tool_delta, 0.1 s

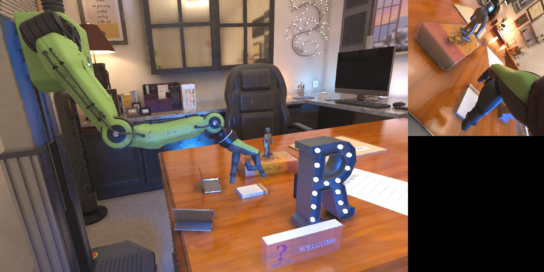R 129 349 685, 7 96 -28, 97 0 26, 71, tips 15 -12 123, 15 104 124, 7 43 74, -10 40 66. Camera 397, -2 28 96, 100 6 0

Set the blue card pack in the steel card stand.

R504499520500501500501t500500500i500502499m500500500r500500500
